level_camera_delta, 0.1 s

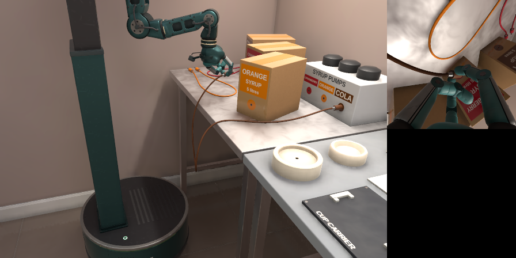R 127 373 1233, 48 79 39, 61 -61 50, 24, tips 0 30 106, 14 8 150, -13 8 150. Base. Camera 1290, 0 45 89, 100 0 0

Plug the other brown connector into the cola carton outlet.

R502500508500501500485i480489488m519489488 B500500500
